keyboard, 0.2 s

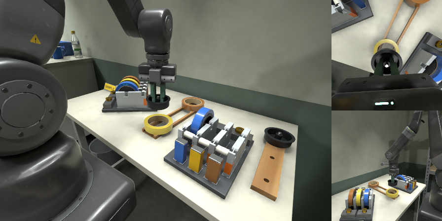R -24 213 476, 0 100 0, 98 0 -18, 16. Base. Camera 331, 0 46 89, 100 -1 0

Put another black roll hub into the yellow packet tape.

> a1 f24 w1 x16
